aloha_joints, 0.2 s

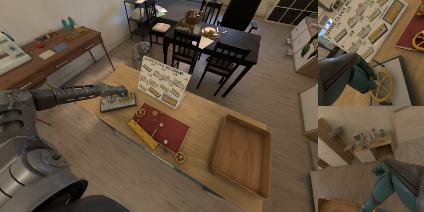R joints -56 10 68 144 54 -58 86, 254 -553 293, 78 25 -57, 9 -95 -29, 96, tips 15 -12 123, 21 106 124, 4 106 125, -13 107 122. L joints 4 85 -39 90 67 -15 -1, 476 587 78, 10 23 -97, -97 25 -4, 3, tips 15 -36 124, 24 -53 125, 6 -53 125, -10 -43 56. Torso joints 418. Base. Head 36 59. Camera 215 40 787, 42 31 -85, 59 -81 0
[0.079, 1.482, -0.674, 1.566, 1.176, -0.263, -0.017, 0.03, 0.015, -0.036, 0.124, 0.024, -0.053, 0.125, 0.006, -0.053, 0.125, -0.010, -0.043, 0.056, -0.974, 0.183, 1.192, 2.510, 0.948, -1.011, 1.507, 1.00, 0.015, -0.012, 0.123, 0.021, 0.106, 0.124, 0.004, 0.106, 0.125, -0.013, 0.107, 0.122, 0.418, 0.000, 0.000, 0.000, 0.629, 1.024]

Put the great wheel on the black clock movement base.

[0.079, 1.465, -0.676, 1.553, 1.169, -0.261, -0.024, 0.00, 0.017, -0.047, 0.121, 0.022, -0.047, 0.123, 0.006, -0.048, 0.123, -0.010, -0.043, 0.056, -0.974, 0.183, 1.192, 2.510, 0.948, -1.011, 1.507, 1.00, 0.015, -0.012, 0.123, 0.021, 0.106, 0.124, 0.004, 0.106, 0.125, -0.013, 0.107, 0.122, 0.418, 0.000, 0.000, 0.000, 0.628, 1.024]
